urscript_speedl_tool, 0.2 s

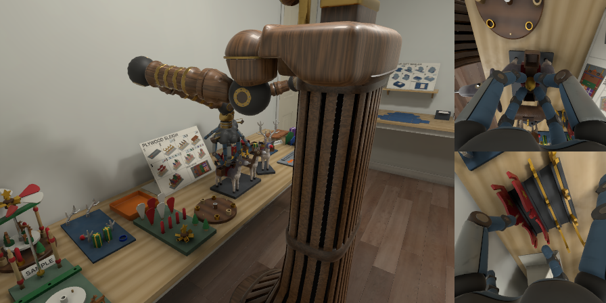R -14 596 1714, -11 99 7, -21 5 -98, 86, tips 0 -53 179, 146 0 157, 0 52 179, -146 0 157. L -9 535 1271, 0 100 0, -98 0 -17, 29, tips 0 24 179, 24 0 179, 0 -24 179, -25 0 179. Base. Camera 711, -1 35 93, 100 2 0

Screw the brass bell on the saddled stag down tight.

speedl(in_tool([0.000, 0.000, 0.000, 0.00, 0.00, 0.00]), a=5) # right
rq_move(142) # right
set_thumb([0.000, 0.000, 0.000]) # right
set_index([0.000, 0.000, 0.000]) # right
set_middle([0.000, 0.000, 0.000]) # right
set_ring([0.000, 0.000, 0.000]) # right
speedl(in_tool([-0.001, 0.000, -0.002, 0.00, 0.00, -0.39]), a=5) # left
rq_move(217) # left
set_thumb([0.000, 0.000, 0.000]) # left
set_index([0.000, 0.000, 0.000]) # left
set_middle([0.000, 0.000, 0.000]) # left
set_ring([0.000, 0.000, 0.000]) # left
set_base([0.000, 0.000, 0.00])
